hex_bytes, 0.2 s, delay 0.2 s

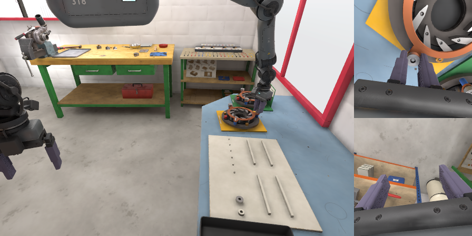R -362 354 352, 0 100 0, 95 0 30, 94. L 457 533 965, 0 100 0, -46 0 89, 23. Base. Camera 613, -1 52 86, 100 1 0

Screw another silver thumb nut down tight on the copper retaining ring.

8008008008008008000008008008008007FF81B982800800800
